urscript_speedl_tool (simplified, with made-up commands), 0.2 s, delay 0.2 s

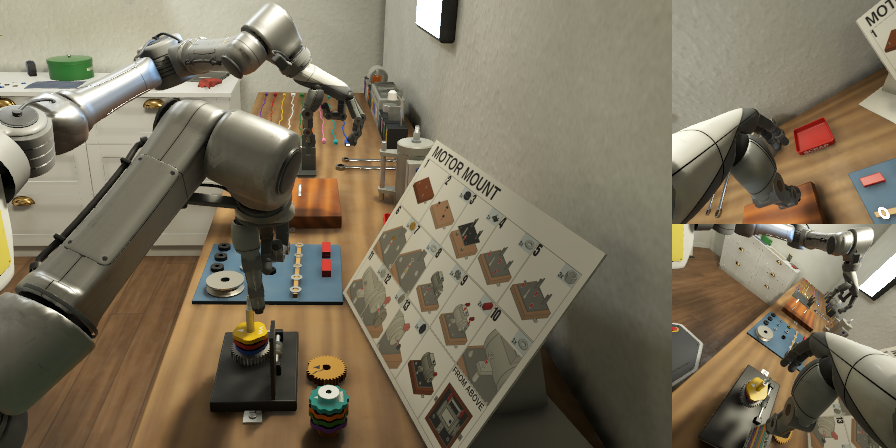R -95 388 700, 0 100 3, -3 -3 100, 77, tips 11 4 134, 25 97 136, 7 97 136, -11 43 71. L -3 331 1174, 3 100 0, -98 2 -21, 63, tips 12 -11 134, 26 -90 135, 7 -91 135, -11 -43 71. Base. Camera 536, 1 40 92, 100 -2 0

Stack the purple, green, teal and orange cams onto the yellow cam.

right: speedl(in_tool([-0.158, -0.190, 0.033, 0.00, 0.00, 0.00]), a=5)
right: rq_move(65)
right: set_thumb([0.000, 0.000, 0.000])
right: set_index([0.000, 0.000, 0.000])
right: set_middle([0.000, 0.000, 0.000])
right: set_ring([0.000, 0.000, 0.000])
left: speedl(in_tool([0.002, -0.001, 0.000, 0.00, 0.00, 0.00]), a=5)
left: rq_move(99)
left: set_thumb([0.000, 0.000, 0.000])
left: set_index([0.000, 0.000, 0.000])
left: set_middle([0.000, 0.000, 0.000])
left: set_ring([0.000, 0.000, 0.000])
set_base([0.000, 0.000, 0.00])
